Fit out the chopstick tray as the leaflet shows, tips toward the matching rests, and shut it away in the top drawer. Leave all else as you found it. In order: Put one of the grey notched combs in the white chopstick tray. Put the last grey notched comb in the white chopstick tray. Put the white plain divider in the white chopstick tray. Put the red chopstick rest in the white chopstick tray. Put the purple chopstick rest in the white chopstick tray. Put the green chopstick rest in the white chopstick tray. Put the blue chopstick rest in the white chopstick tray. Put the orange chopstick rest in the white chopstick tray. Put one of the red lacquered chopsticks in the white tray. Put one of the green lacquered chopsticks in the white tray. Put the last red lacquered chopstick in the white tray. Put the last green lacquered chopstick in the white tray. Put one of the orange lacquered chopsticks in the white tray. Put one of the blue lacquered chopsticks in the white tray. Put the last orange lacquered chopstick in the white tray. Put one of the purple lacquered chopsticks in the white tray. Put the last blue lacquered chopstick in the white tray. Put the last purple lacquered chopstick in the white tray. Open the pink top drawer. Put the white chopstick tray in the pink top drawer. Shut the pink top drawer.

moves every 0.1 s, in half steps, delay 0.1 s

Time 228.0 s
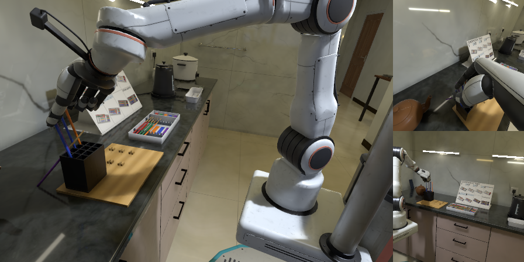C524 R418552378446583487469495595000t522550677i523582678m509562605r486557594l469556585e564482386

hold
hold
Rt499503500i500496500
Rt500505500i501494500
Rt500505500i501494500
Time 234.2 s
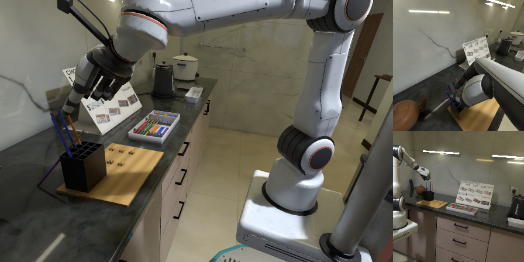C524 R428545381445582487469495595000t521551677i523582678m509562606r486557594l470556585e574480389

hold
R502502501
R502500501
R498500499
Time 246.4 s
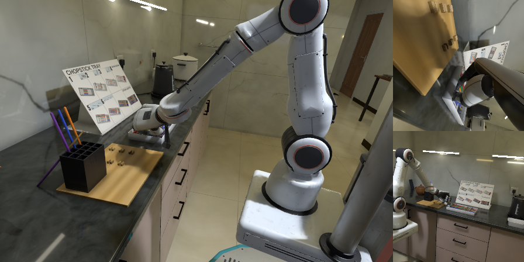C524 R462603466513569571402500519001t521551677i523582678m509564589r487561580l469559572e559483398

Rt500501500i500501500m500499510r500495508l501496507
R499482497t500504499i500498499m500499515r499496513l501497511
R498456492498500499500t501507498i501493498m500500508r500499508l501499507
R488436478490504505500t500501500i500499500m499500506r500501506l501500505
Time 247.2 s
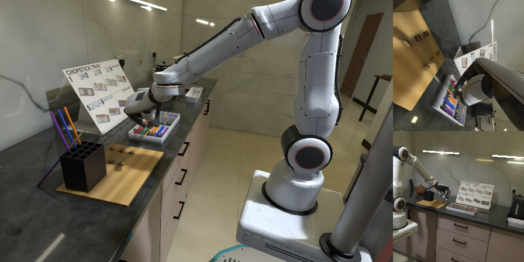C524 R456587455512582556404496526000t521557675i523579677m509562601r486558590l470556582e568481395

R461436446454516520500m500500503r500500503
R460438445451516520500m500500501r500500501
R461438446451518523500m500500501
R462438444449520524500
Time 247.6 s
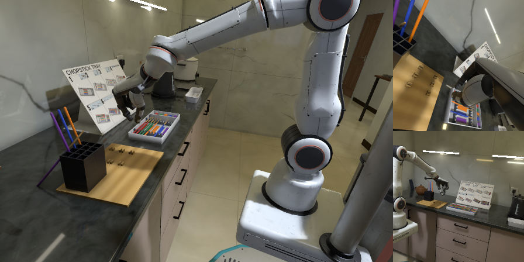C524 R446575441503597525408493539000t521551677i523582678m509562605r486557593l470555585e572480394

R464442445449520524500
R462440444449520524500
R462440442449518524500
R461440439449518524500
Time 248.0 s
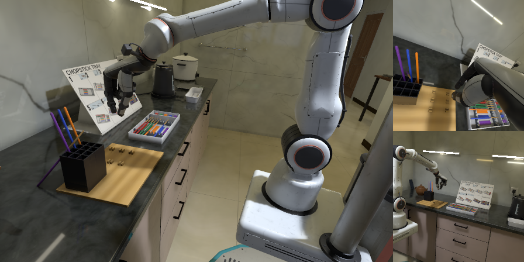C524 R438564428489599493415494553000t521551677i523582678m509562606r486557593l470555585e574480394

R460440438452518521500
R460442438456516519500
R466450446466512516500
R476464460476508511500
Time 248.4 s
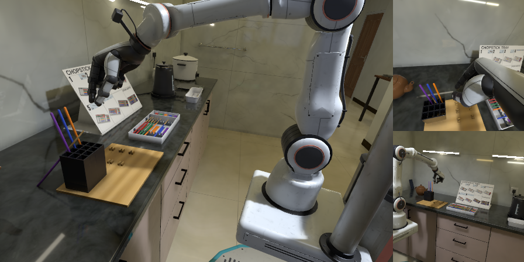C524 R427549411470587461424503565000t521551677i523582678m509562606r486557593l470555585e574480394

R490480479487504506500
hold
hold
hold
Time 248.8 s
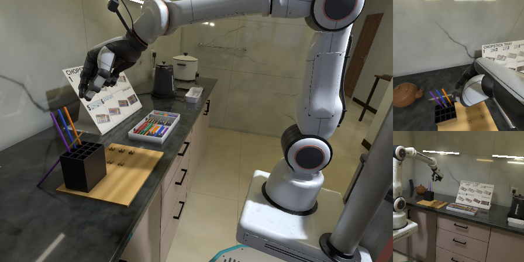C524 R425545407466583455425506566000t521551677i523582678m509562606r486557593l470555585e574480394

R482504481
R462508459
R454514450
R459516457
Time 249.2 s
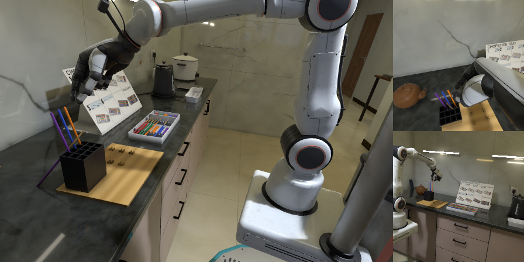C524 R419547401467583455425506566000t521551677i523582678m509562606r486557593l470555585e570481394

R475520472
R495522490
R504522501
R508522503
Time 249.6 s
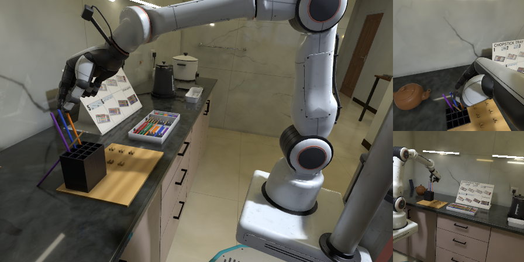C524 R414552396467583455425506566000t521551677i523582678m509562606r486557593l470555585e565482394

R505512503
hold
hold
Rt500503500i500497500
Rt500505500i500495500
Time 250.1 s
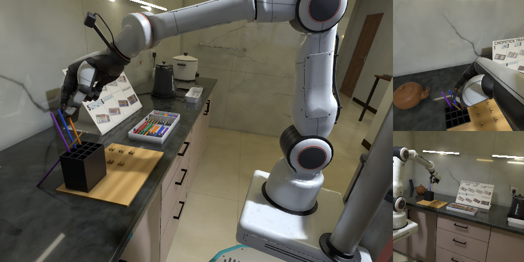C524 R415554397466583455425506566000t521551677i523582678m509562606r486557593l470555585e565482394

Rt500505500i500494500
Rt500505500i501494500
Rt500505500i501495500
Rt500503499i501496499m500500498r500500499l500500499
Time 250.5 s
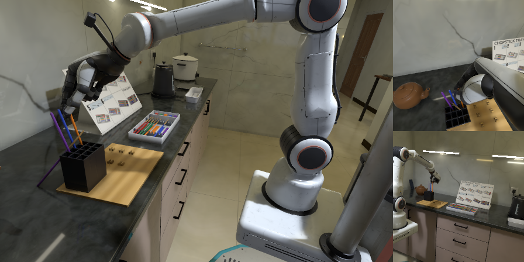C524 R415554397466583455425506566000t521556677i523576679m509562606r486557593l470555585e565482394

Rt500504499i501495499m500500496r500500497l500501497
hold
Rt500504499m500500497
Rr499500499l501500499
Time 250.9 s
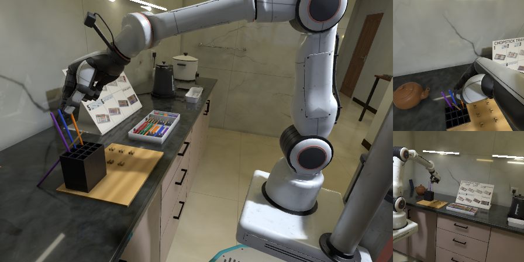C524 R415554397466583455425506566000t521557677i524575679m509562601r486557591l470556582e565482394

Rt500503499i500497499
Rm500500501l501500500
Rt500501499i500499499m500500502r500500501l500500501
Rt500497500i499506501m500500503r500500503l500500502
Rt500494500i499507500m500500504l500500502
Ri499507500r500500503l500500502
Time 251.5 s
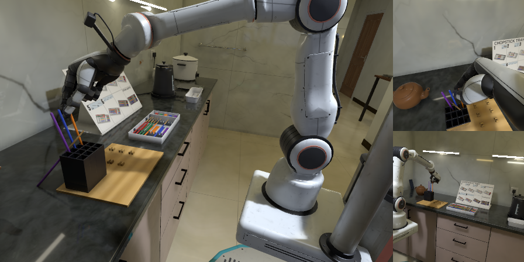C524 R415554397466583455425506566000t521556677i523578679m509562603r486557592l470556583e565482394

Ri500503499l501499501
Rr500500501
hold
R503496499
R501482498
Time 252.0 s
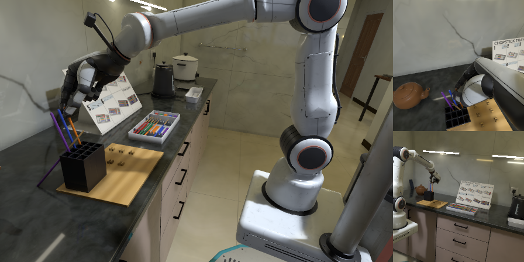C524 R415554397466583455425506566000t521551677i523582678m509562606r486557594l470555584e565482394

R498468499
R497464498
R497468498
R499480497
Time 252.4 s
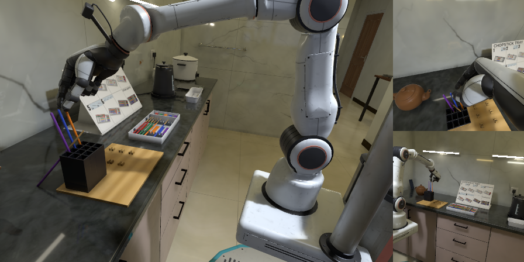C524 R414549396466583455425506566000t521551677i523582678m509562606r486557594l470555584e565481394

hold
hold
hold
R522496524502500501500
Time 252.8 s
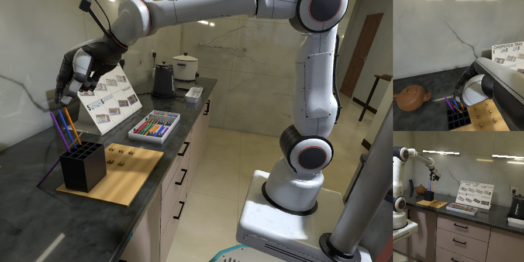C524 R414547396466583455425506566000t521551677i523582678m509562606r486557594l470555584e565482394

R541492546
R547490552
R541492546
R526496526
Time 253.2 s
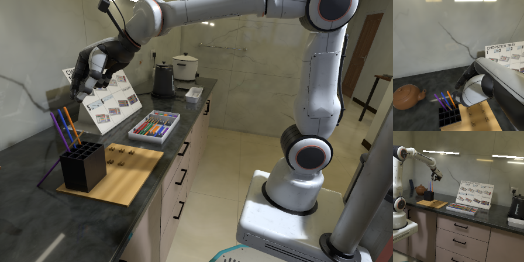C524 R421546405465583456425505566000t521551677i523582678m509562606r486557594l470555584e571480394

hold
R502500501
hold
R499498497
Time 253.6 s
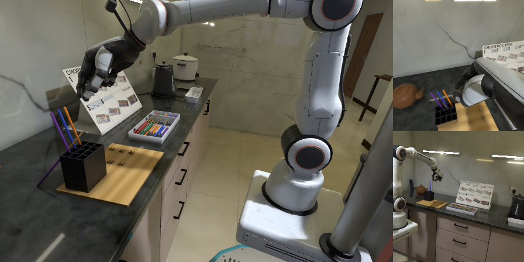C524 R423545407466583455425505566000t521551677i523582678m509562606r486557594l470555584e573480394

R484504480
R469508460
R461514453
R467516459
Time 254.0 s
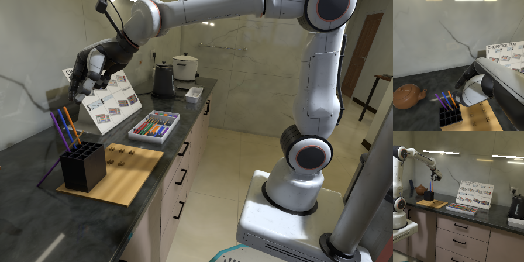C524 R418547401466583456425505566000t521551677i523582678m509562606r486557594l470555584e570481394

R482520476
R497520491
R506522499
R508520503
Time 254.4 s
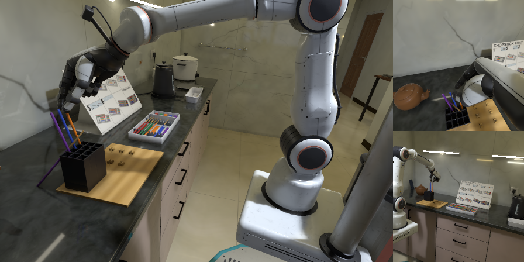C524 R414552396466583456425505566000t521551677i523582678m509562606r486557594l470555584e565481394

R505512503
hold
hold
Rt500504500i500498500
Rt500506500i500496500
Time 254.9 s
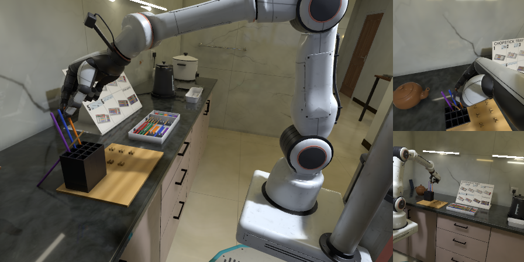C524 R415554397466583456425505566000t521551677i523582678m509562606r486557594l470555584e565481394

Rt500506500i500495500
Rt500506500i501495500
Ri501495500
Rt500503499i500497499m500500498r500500499l500500499
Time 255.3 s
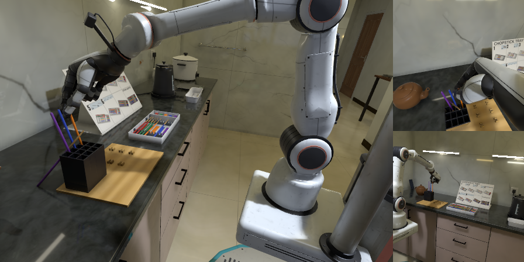C524 R415554397466583456425505566000t521557677i523577678m509562606r486557594l470555584e565481394

Rt500504499i500496499m500500496r500500497l500501498
Ri500496499
Rt500504499m500500497r500501497l500501498
Rm500500498l501500498
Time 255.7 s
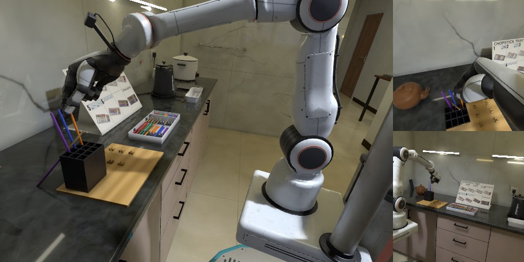C524 R415554397466583456425505566000t521558677i523576679m509562602r486557592l470556583e565481394

Rt500503499m500500499l501500499
Ri500497499m500500501
Rt500501499i500499499m500500502r500500501l500500501
Rt500496499i500503499m500500503r500500503l500500502
Rt500493499i499508500m500500503l500500503
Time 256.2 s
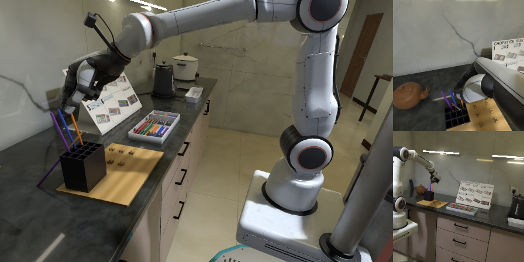C524 R415554397466583456425505566000t521558677i523576679m509562602r486558591l470556582e565481394

Ri499506500m500500503r500500503
Rr500499501l500499501
R503496499
R501482498
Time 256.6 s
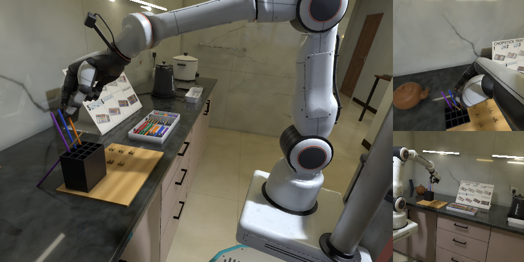C524 R415554397466583456425505566000t521551676i522582678m509562606r486557594l469556584e565481394

R498468499
R497464498
R498468496
R499480497
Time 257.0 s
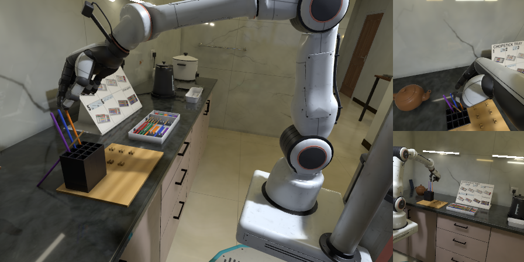C524 R414548396466583456426505567000t521551676i522582678m509562606r486557593l469555584e565481394

hold
hold
R525496524
R548494548
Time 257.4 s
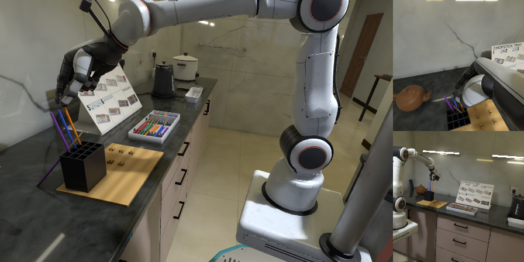C524 R414547396466583456425505566000t521551676i522582678m509562606r486557593l469555584e565481394

R555490555
R549492546
R530496527
R512498510
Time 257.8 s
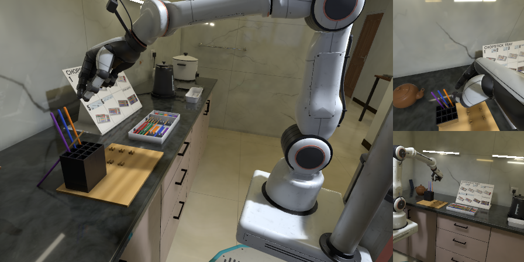C524 R425545407465583456426505567000t521551676i522582678m509562606r486557593l469555584e574480394

hold
hold
R482502481
R461508460
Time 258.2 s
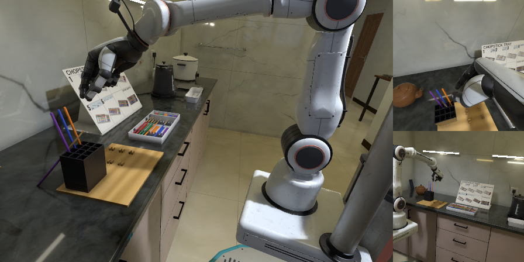C524 R425545407466583456425505567000t521551676i522582678m509562606r486557593l469555584e575480394

R454514453
R461516458
R479518474
R494520491
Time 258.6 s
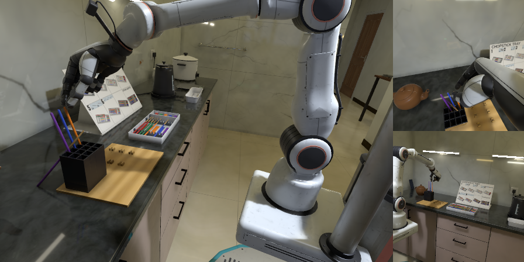C524 R415549397467583456425505566000t521551676i522582678m509562606r486557593l469555584e567481394

R503524502
R508522503
R506512502
hold
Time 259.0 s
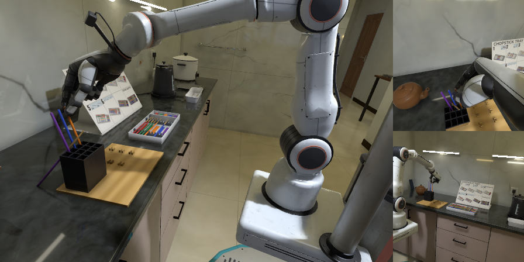C524 R415554397466583456425505566000t521551676i522582678m509562606r486557593l469555584e565481394

hold
Rt500502500i500497500
R503498502t500504500i501495500
Ri501495500
Rt500503500i501494500
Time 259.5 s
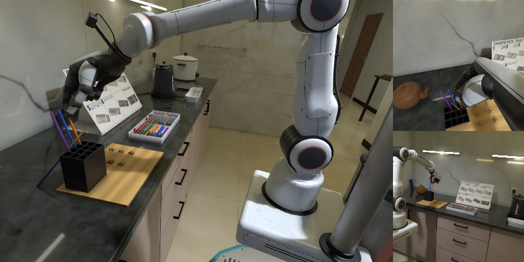C524 R415554397466583456425505566000t521553676i523580678m509562606r486557593l469555584e566481394

Rt500501500i500497499m500500499
Rm500500497r500501498l501501498
Rt500502499m500500496r500501497l501501497
Rm500500496r500501497
